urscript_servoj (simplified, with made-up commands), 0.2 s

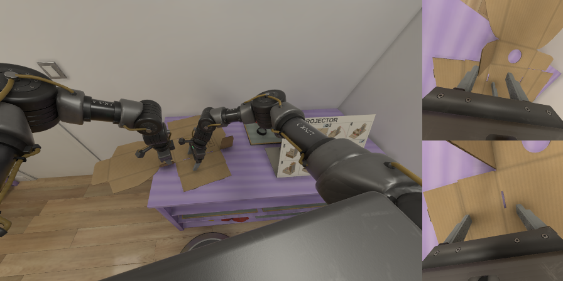R joints 79 11 -111 74 -47 6 59, 546 -27 18, -3 35 -94, 100 10 0, 99. L joints 100 6 -122 99 -59 -8 97, 536 83 116, 23 2 -97, 97 10 23, 61. Torso joints 780. Base. Head -15 50. Camera 119 -20 672, 62 -17 -76, -26 -97 0
right: servoj([1.3807, 0.1908, -1.9349, 1.2981, -0.8280, 0.1112, 1.0332])
right: rq_move(26)
left: servoj([1.7422, 0.1059, -2.1321, 1.7198, -1.0379, -0.1390, 1.6963])
left: rq_move(114)
set_torso([0.780])
set_base([0.000, 0.000, 0.0000])
set_head([-0.2606, 0.8714])

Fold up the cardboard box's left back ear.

right: servoj([1.3695, 0.1842, -1.9438, 1.2836, -0.8227, 0.1129, 1.0195])
right: rq_move(23)
left: servoj([1.7425, 0.0907, -2.1716, 1.5671, -0.9897, -0.1329, 1.5881])
left: rq_move(116)
set_torso([0.779])
set_base([0.000, 0.000, -0.0004])
